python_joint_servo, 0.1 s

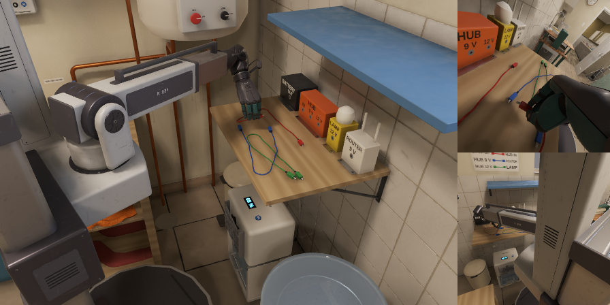R joints -16 84 148 -34 -102 128, 648 53 62, 12 -6 -99, -36 -93 1, 5, tips 15 38 121, 20 60 122, 4 57 122, -13 54 120, -28 55 107. Torso joints 699. Base. Camera -157 -789 722, 51 64 -58, 77 -63 -2
arm.servo_j([-0.278, 1.471, 0.148, -0.596, -1.773, 2.230])
arm.gripper.move(0.005)
arm.move_thumb(0.015, 0.038, 0.121)
arm.move_index(0.020, 0.060, 0.122)
arm.move_middle(0.004, 0.057, 0.122)
arm.move_ring(-0.013, 0.054, 0.120)
arm.move_little(-0.028, 0.055, 0.107)
torso.move(0.699)
base.move(0.000, 0.000, 0.000)

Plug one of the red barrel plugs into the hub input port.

arm.servo_j([-0.276, 1.470, 0.150, -0.595, -1.772, 2.228])
arm.gripper.move(0.000)
arm.move_thumb(0.018, 0.056, 0.113)
arm.move_index(0.020, 0.046, 0.118)
arm.move_middle(0.004, 0.053, 0.120)
arm.move_ring(-0.013, 0.054, 0.119)
base.move(0.019, -0.005, 0.000)
